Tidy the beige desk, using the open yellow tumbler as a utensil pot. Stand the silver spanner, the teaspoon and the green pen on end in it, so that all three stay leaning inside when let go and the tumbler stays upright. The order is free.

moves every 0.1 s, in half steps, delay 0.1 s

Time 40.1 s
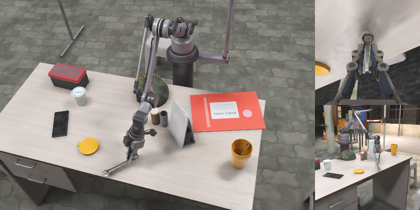C550 R451795434474596485548499412012

R582428497510504471500
R592432496511504469500
R595436498512504467500
R598438498512504467500
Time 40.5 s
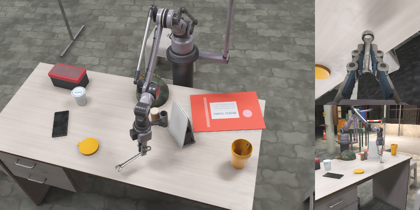C550 R468780433495600493545496411012

R598440498512504467500
R598440498511504469500
R600440497511504469500
R600442497514504468500
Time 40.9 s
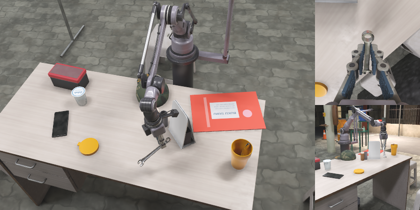C550 R489767432519598501541493409012

R600444497514504468500
R599444499512504467500
R599444499512502467500
R598442500513502466500
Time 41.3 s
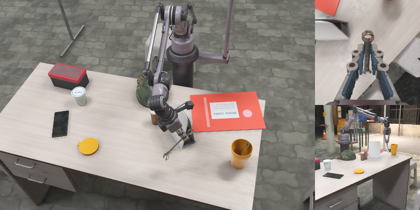C550 R508756432539592508537493407012

R599440499513504466500
R598442498513504466500
R599444499515502467500
R602450498515502467500
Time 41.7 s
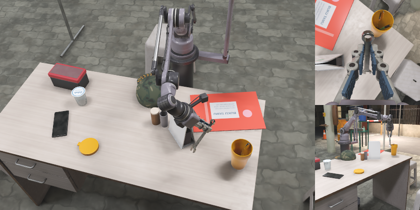C550 R532742431563576516533493406012

R603460497514504464500
R598474493514504464500
R589488492514502468500
R574504494512500474500
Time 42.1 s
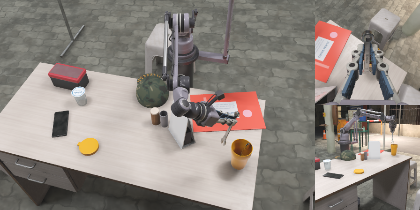C550 R554734429580556522529495405012

R551514496509502482500
R526510498504502491500
R507504500
R500502500500500500500
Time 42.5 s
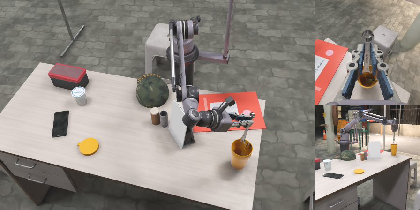C550 R563736428586545524528497404012

hold
R498502499
R496520499
R494538498
